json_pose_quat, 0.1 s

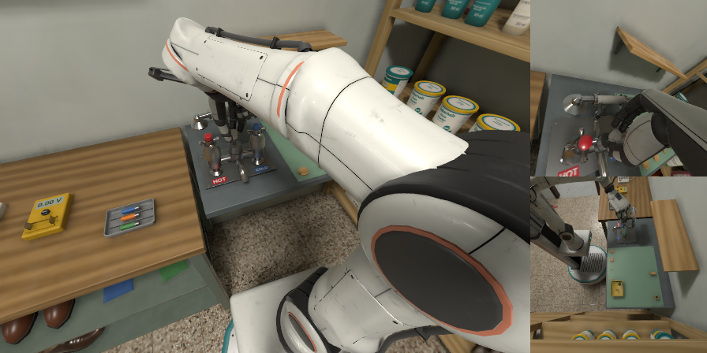R 550 70 1022, 0 0 -100, 81 -59 0, 32, tips 21 40 177, 33 93 178, 8 93 178, -14 58 88, -31 56 79. Base. Head -17 49. Camera 15 134 1416, 63 -20 -75, -30 -96 0
{"arm": {"position": [0.550, 0.070, 1.022], "rotation": [0.000, 0.891, 0.454, 0.002], "gripper": 0.032, "thumb": [0.021, 0.040, 0.177], "index": [0.033, 0.093, 0.178], "middle": [0.008, 0.093, 0.178], "ring": [-0.014, 0.058, 0.088], "little": [-0.031, 0.056, 0.079]}, "base": [0.000, 0.000, 0.000], "head": [-0.300, 0.849]}

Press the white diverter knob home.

{"arm": {"position": [0.550, 0.070, 1.032], "rotation": [0.002, 0.891, 0.454, 0.003], "thumb": [0.021, 0.039, 0.177], "middle": [0.008, 0.094, 0.178], "ring": [-0.014, 0.058, 0.091], "little": [-0.030, 0.056, 0.082]}}
